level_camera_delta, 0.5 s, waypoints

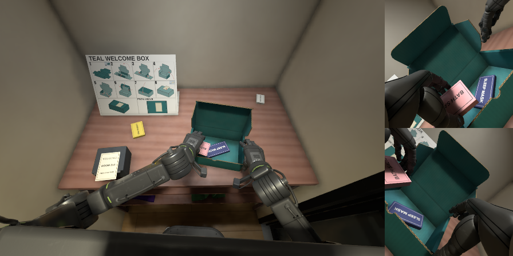R 192 562 271, 0 93 36, 2 -36 93, 81, tips 12 -10 103, 18 89 104, 3 89 106, -10 90 102, -23 85 87. L 26 565 313, 12 95 28, -38 31 -87, 51, tips 13 -10 105, 17 -77 107, 3 -69 105, -11 -70 102, -23 -69 93. Base. Head 3 54. Camera 1504, 0 81 58, 100 0 0

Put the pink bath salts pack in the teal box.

R556498492501501500500t500500500i500499500m500500500r500500500l500502499 L547496510505495498485t498489499i500500500m501508499r501501500l499497498 B500500500
